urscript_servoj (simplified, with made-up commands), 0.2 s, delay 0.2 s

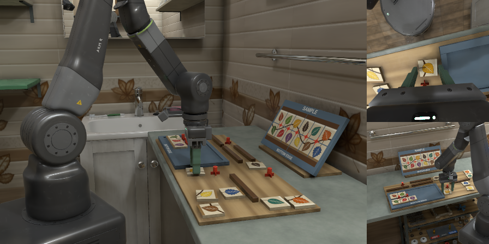R joints 2 30 111 0 39 -147, 419 -79 883, 0 0 -100, 57 82 0, 54. Torso joints 440. Base. Camera -188 -773 1215, 62 76 -22, 77 -63 -1
servoj([0.0348, 0.5226, 1.9361, -0.0063, 0.6805, -2.5649])
rq_move(131)
set_torso([0.440])
set_base([0.000, 0.000, 0.0000])

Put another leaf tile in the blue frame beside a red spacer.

servoj([0.0352, 0.5380, 1.9385, -0.0064, 0.6648, -2.5654])
rq_move(142)
set_base([0.000, 0.000, -0.0001])
